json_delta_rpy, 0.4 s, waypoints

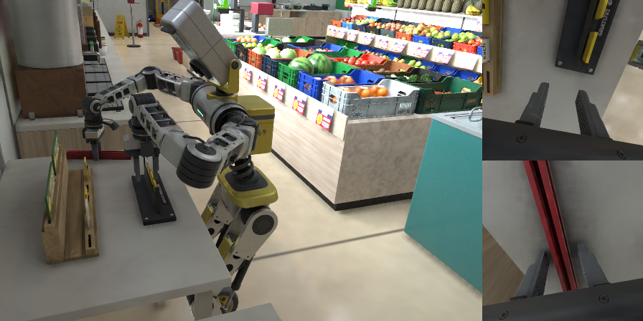R 449 -348 15, 0 0 -100, 25 97 0, 40. L 318 185 164, 0 0 -100, -100 -1 0, 38. Base. Camera 434 1221 677, -33 -85 -41, -94 34 5

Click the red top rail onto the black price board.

{"right": {"position": {"x": 0.0, "y": 0.0, "z": -0.1}, "rotation": {"roll": -0.1, "pitch": 0.0, "yaw": 0.0}}, "left": {"position": {"x": 19.5, "y": 115.6, "z": 5.8}, "rotation": {"roll": 0.3, "pitch": 0.1, "yaw": 0.0}}, "base": {"forward": -0.1, "left": 0.0, "turn_left": 0.0}}
